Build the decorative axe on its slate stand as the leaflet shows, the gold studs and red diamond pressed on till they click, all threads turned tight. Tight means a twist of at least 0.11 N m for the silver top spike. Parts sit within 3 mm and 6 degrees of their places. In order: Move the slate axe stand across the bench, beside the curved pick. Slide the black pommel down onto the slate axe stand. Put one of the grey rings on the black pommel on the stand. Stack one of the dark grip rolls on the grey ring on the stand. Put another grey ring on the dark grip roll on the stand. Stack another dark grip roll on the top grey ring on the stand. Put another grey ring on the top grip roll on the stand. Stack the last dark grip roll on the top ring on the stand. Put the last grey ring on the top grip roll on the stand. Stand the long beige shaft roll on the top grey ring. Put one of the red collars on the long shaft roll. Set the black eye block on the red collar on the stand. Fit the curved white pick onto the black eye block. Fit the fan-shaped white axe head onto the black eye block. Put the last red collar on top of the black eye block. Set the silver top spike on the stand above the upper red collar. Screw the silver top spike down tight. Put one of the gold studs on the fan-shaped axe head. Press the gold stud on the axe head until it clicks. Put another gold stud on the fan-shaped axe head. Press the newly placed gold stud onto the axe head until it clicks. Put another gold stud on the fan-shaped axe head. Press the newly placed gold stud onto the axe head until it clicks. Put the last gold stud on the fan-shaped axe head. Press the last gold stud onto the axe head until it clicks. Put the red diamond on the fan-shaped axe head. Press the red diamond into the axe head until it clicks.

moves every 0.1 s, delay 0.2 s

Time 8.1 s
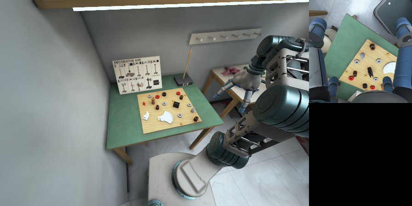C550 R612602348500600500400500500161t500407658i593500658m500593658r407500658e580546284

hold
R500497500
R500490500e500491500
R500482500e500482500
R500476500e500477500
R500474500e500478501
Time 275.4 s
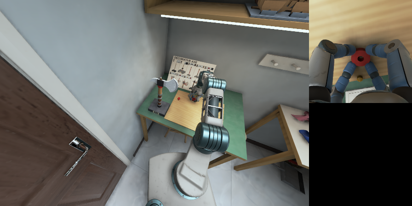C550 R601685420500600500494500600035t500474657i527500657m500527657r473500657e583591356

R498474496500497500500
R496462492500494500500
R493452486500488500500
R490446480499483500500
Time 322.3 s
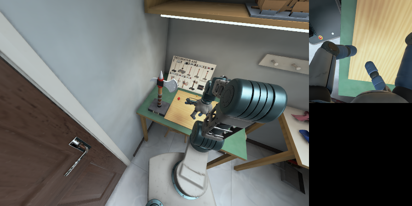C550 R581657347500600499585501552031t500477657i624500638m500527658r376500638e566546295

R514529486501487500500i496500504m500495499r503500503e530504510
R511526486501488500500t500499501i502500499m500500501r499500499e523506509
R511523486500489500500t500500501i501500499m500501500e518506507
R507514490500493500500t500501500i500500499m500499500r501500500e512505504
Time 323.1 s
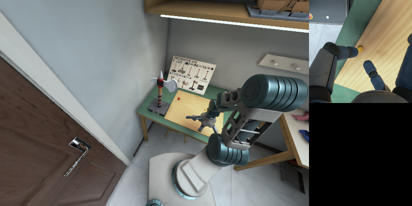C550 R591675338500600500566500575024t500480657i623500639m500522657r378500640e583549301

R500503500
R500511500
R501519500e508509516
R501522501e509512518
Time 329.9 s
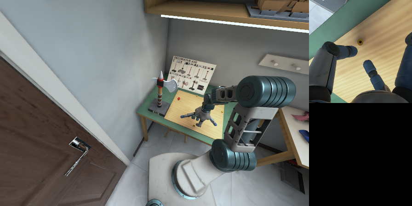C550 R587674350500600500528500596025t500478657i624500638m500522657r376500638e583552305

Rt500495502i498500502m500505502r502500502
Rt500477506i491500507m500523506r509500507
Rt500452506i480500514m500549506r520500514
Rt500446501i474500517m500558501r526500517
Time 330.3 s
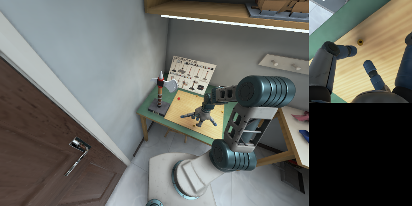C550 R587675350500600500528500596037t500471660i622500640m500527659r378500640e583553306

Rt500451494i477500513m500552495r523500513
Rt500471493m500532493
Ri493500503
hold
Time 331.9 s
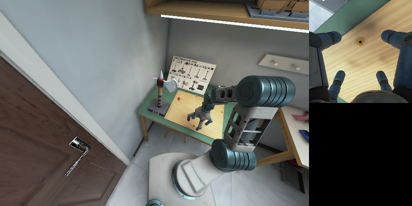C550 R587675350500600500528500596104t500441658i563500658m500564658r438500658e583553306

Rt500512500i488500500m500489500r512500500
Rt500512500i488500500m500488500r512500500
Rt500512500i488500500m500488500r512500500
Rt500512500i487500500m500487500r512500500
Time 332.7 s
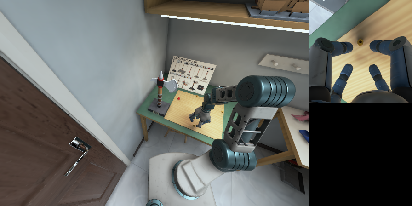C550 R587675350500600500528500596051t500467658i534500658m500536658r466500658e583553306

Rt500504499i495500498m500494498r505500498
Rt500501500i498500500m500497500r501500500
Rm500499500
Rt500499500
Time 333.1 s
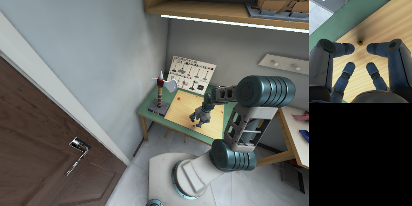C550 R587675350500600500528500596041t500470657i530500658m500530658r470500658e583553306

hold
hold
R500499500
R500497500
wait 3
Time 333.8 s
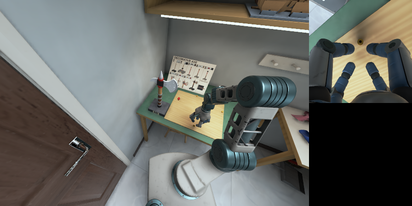C550 R587674350500600500528500596041t500470657i530500658m500530658r470500658e583552305

R500506499500504500500
R500512498500507500500
R500517499500507500500
R500519499500506500500
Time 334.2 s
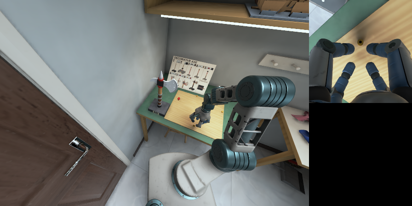C550 R587676350500600500533500594041t500470657i530500658m500530658r470500658e583553307

R499517499
R499514499
R500510500
R501506500
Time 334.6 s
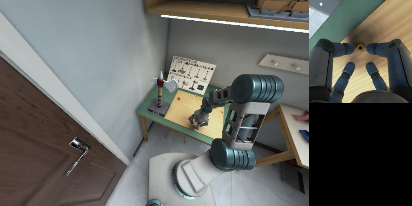C550 R587683349500600500538500592041t500470657i530500658m500530658r470500658e584556313

R500502501
R500501500
Rt500505500i494500500m500493500r506500500
Rt500502500i498500499m500498499r502500499
Ri497500499m500497499r503500499
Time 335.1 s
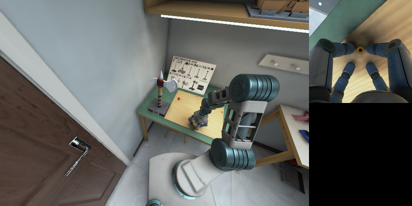C550 R587685349500600500538500592041t500470657i529500658m500530658r470500658e584557314

Rt500501500i497500499m500497499r503500499
hold
hold
hold
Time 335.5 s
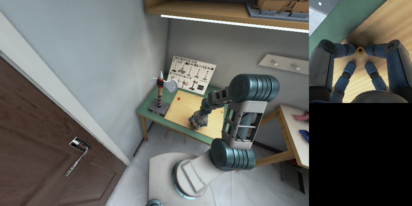C550 R587685349500600500538500592033t500474657i525500657m500526657r474500657e584557314

Ri499500500
hold
hold
Rt500501500
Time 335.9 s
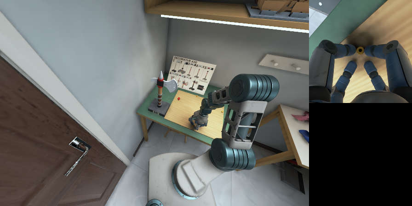C550 R587685349500600500538500592031t500474657i524500657m500524657r476500657e584557314

hold
Rr501500500
Ri499500500m500499500
hold
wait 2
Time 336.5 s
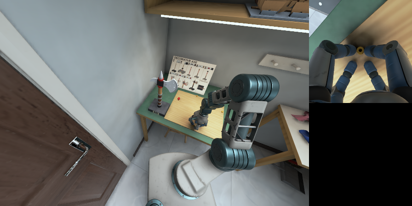C550 R587685349500600500538500592030t500475657i523500657m500524657r477500656e584557314

Rt500501500
hold
hold
Rr501500500
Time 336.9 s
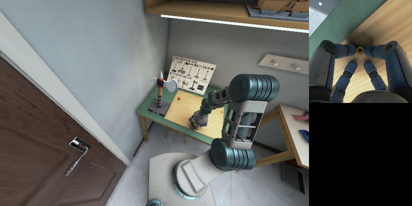C550 R587685349500600500538500592030t500475657i523500657m500523657r477500656e584557314

Rm500499500
Ri499500500
hold
hold
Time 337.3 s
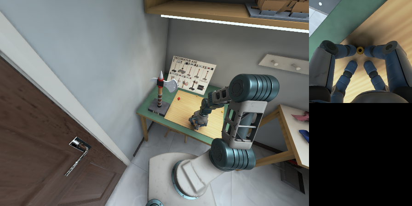C550 R587685349500600500538500592029t500475657i522500657m500523657r478500656e584557314

R500497500
R500493500t500501500
R500489501500501499500
R500486504501501498500e497494489
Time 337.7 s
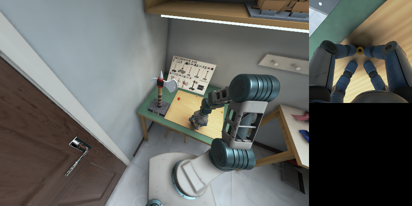C550 R587684349500600500538500592028t500475657i522500657m500522657r478500656e584556313

R499484509502501494500e492495489
R498483514503501490500i499500500r501500500
R498485519504502485500
R498487523505502482500
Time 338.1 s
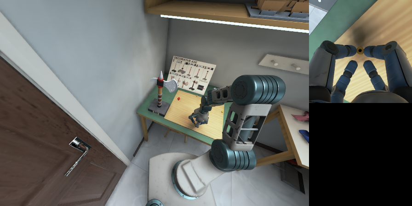C550 R587677353508600503540494592028t500476657i522500657m500522657r478500656e580554309

R498490525507501480500m500499500
R499492526508500479500
R501496527508499479500
R502500528508499478500t500501500
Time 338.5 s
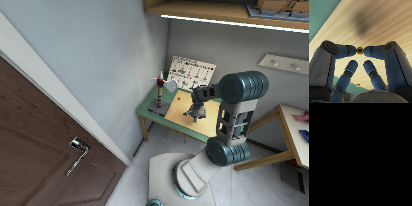C550 R587673363534593511537476590027t500476657i522500657m500522657r479500656e569554315

R503504527508500479500
R503508526508500480500
R504512522508500483500i499500500
R504514518507501486500
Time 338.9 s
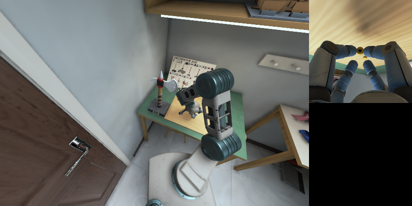C550 R589673375559578520527457586026t500476657i522500657m500521657r479500656e554563328

R503515511505501491500
R501515505502501495500r501500500
R501513501
R500511500
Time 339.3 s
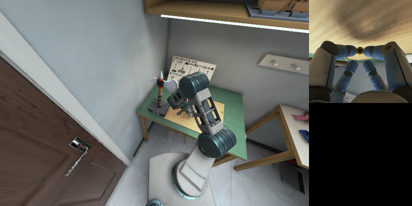C550 R591679380570567524522448583026t500476657i521500657m500521657r479500656e544573338

R500508500i498500499m500499500
R500505500i499500500
Rm500499500
Rt500499500i502500500m500502500r499500500
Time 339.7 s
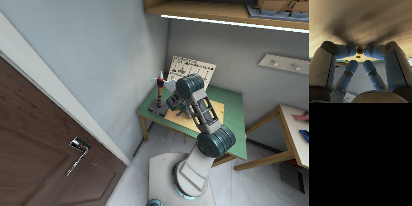C550 R590682380570567524522448582026t500476657i521500657m500521656r479500656e543576340

Rt500496500i504500500m500504500r496500500
Rt500494500i506500500m500507500r494500500
Rt500493500i507500500m500507500r493500500
Rt500492501m500505501r494500501
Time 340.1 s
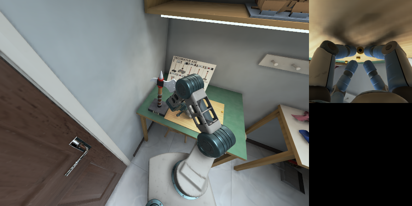C550 R591683380570567524522448582030t500475657i524500657m500524656r477500656e543576340

Rt500493501i506500501m500503501
Rt500493502m500502501
R500502499500500500500t500493502i505500501
Ri506500501
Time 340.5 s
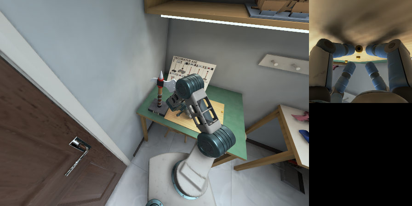C550 R591682380570567524522448582039t500471656i528500657m500529657r471500657e543576340

Rt500493502r499500500
Rt500493503i506500502
hold
R500500500t500497501i501500500m500498499r502500499
R501495500t500499500i499500500
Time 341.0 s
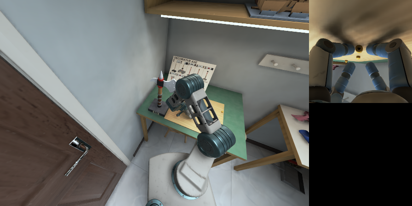C550 R591682380570567524522447582040t500471657i529500657m500529658r470500657e543576340

R501488500
R500481499i500500501m500501501r499500501
R500480500499500502500t500501501m500502501
R501482501498500506500
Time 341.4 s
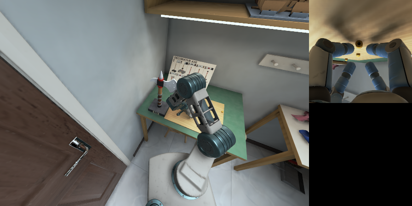C550 R591677380570567524522448582040t500470657i529500657m500528657r472500657e544572337

R504487500495500513500
R505494501492500520500
R507498502490499525500
R507501503490499529500
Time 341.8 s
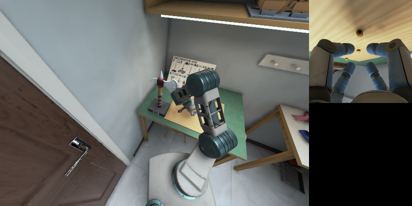C550 R591672380558579519530458586040t500470658i530500658m500530658r470500658e556563330

R507501502490499530500
R507501503490499530500
R506502503491498527500
R506502502493499521500
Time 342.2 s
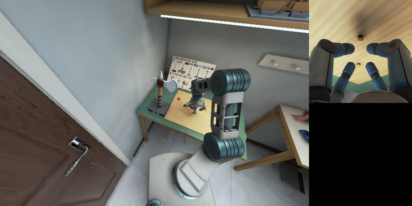C550 R593673381521598507541485590041t500471658i530500658m500530658r470500658e576559325

R504501501496499513500
R501501500498499506500
hold
hold
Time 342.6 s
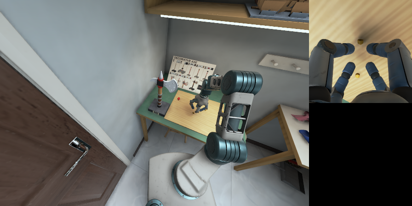C550 R594674381501600500540500592041t500471658i530500658m500530658r470500658e584562326

hold
R500500500
R500501500
R500505500
R500511500
R499517500e503510505
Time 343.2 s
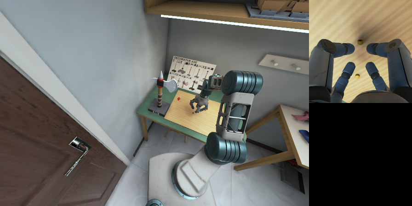C550 R594674381500600500540500591041t500471658i530500658m500530658r470500658e585562327

R499519500e503511506
R500517499
R500514500
R500510500
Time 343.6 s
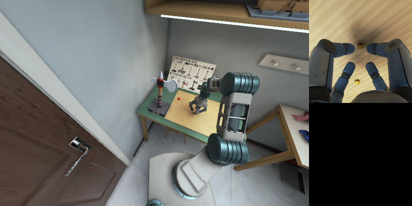C550 R594681381500600500541500591041t500471658i530500658m500530658r470500658e585566330

R500506500
hold
hold
Rt500506500i493500500m500494500r506500500
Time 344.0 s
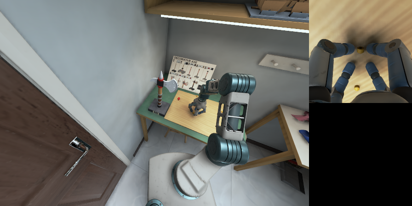C550 R594685381500600500540500591040t500471658i530500658m500530658r470500658e586568331

Ri489500500m500489500r511500500
Rt500506500i494500500m500492500r508500500
Rt500506500i494500500m500494500r506500500
Rt500503499i497500499m500497499r503500499
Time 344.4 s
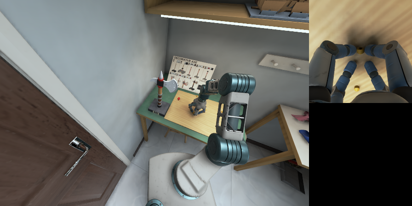C550 R594685381500600500540500591027t500476658i522500658m500522658r478500658e586568331

Rt500503499i496500499
Rt500503499i496500499m500497499r503500499
hold
hold
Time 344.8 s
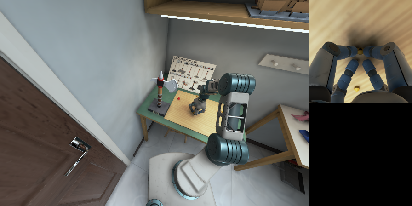C550 R594685381500600500540500591022t500479658i521500658m500519657r481500657e586568331

hold
R500497500
R500494500
R500490500501500499500
R499487500501500496500
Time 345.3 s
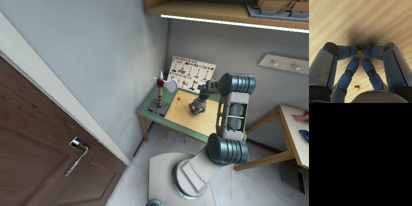C550 R594684381500600500540500591019t500479658i520500658m500517657r483500657e586567330

R498487500503501489500
R496489499506503482500
R495491499509503475500
R495493498510502471500
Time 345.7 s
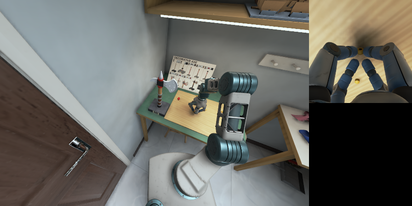C550 R593679381511599503541492591019t500479658i520500658m500517657r483500657e579563328

R494496499511501469500
R494499499512501469500
R494502499510500473500
R494504498508500478500
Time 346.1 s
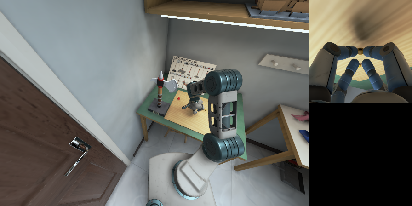C550 R593677380548586516535464586019t500479658i520500658m500517657r483500657e559564331

R496508498505500485500
R497511499502500492500
R499511499
R500510499500500499500
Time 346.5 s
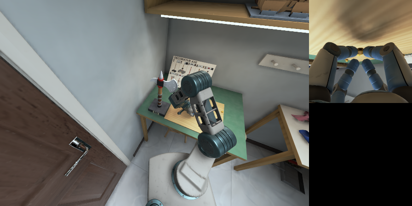C550 R592678380569568524523448582019t500479658i520500658m500517657r483500657e545573338

R500507500
R500505500t500501499
R500502500t500501500i499500500
Rt500499500i501500500m500501500r499500500
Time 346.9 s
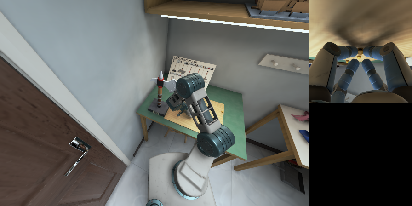C550 R591682380570567523522448582019t500479658i520500658m500517657r483500657e543576340

Rt500497500i503500500m500504500r496500500
Rt500495500i505500500m500506500r494500500
Rt500490499i511500499m500511500r489500500
Rt500490499i508500499
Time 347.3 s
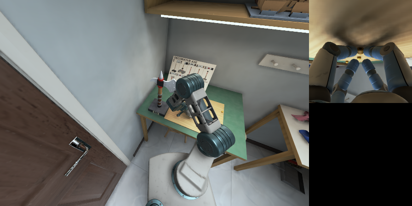C550 R591682380570567524522448582023t500477658i522500658m500519657r481500657e543576340

Rt500491500i508500500m500507501r493500501
Rt500493501i506500500
Ri503500500
Rt500498501i499500500m500498499r502500499
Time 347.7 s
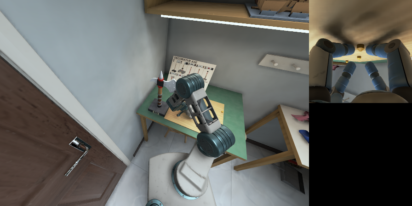C550 R591682380570567524522447582040t500470656i529500657m500529657r471500657e543576340

R499502500500500500500m500498499r502500499
hold
Rt500498501
hold
hold
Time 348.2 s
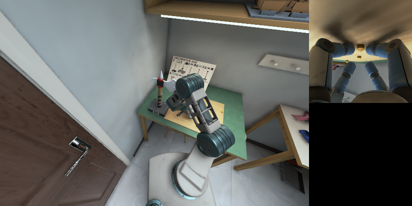C550 R591682380571567523522448582038t500471656i528500656m500528657r472500657e543576340

R500496500
R500490500
R500483500
R500479500
R500475500
R500471500e510481482
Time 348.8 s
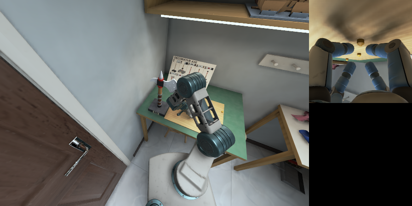C550 R591677380570567524522447582040t500469657i528500657m500528657r472500657e545571337

R500472500e511484481
R501477500e508486486
R500487500
hold
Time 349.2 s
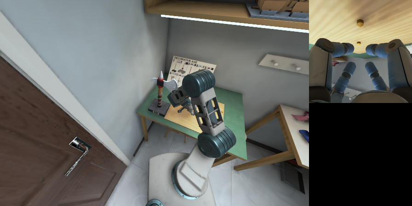C550 R591666380570567524522447582040t500469657i528500657m500528657r472500657e548564330

R500499501
hold
hold
Rt500497501i505500502m500503501r495500502
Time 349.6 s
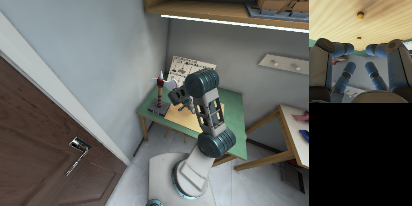C550 R591663380570567524522448582040t500469657i528500657m500528657r472500657e549563330

Rt500484505i524500506m500519506r476500506
Rt500465506i555500504m500537506r445500504
Rt500455503i580500488m500555502r419500488
Rt500459497i567500483m500550496r433500483
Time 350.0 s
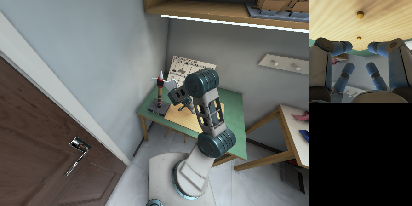C550 R591663380570567524522447582071t500453662i549500662m500543662r452500662e549563330

Rt500472495m500534494
Rt500483495i517500490r482500488
Ri510500492r491500493
Rt500496499i507500494r494500495
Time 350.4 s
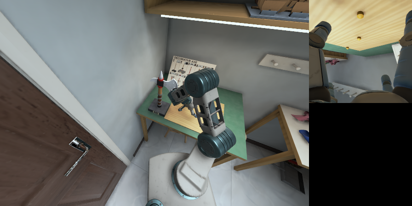C550 R591663380570567524522447582161t500410659i614500647m500591658r386500647e549563330

Rt500512500i508500493m500489500r493500493
Rt500512500m500488500
Rt500511500m500489500
Rt500510499m500490499
